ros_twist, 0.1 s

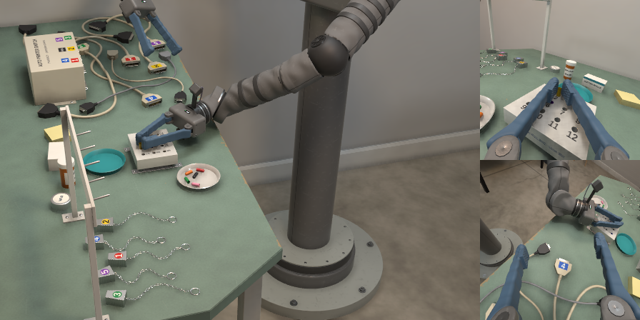R 453 -241 147, 14 77 -62, 92 13 38, 124. L 713 -66 60, 99 -14 -1, -14 -99 3, 7. Camera 1866 1102 1128, -66 -50 -57, -62 79 3

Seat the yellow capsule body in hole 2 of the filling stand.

right_twist: {linear: {x: 0.000, y: 0.000, z: 0.000}, angular: {x: 0.00, y: 0.00, z: 0.00}}
right_gripper: {position: 0.124}
left_twist: {linear: {x: 0.000, y: 0.000, z: 0.000}, angular: {x: 0.00, y: 0.00, z: 0.00}}
left_gripper: {position: 0.012}
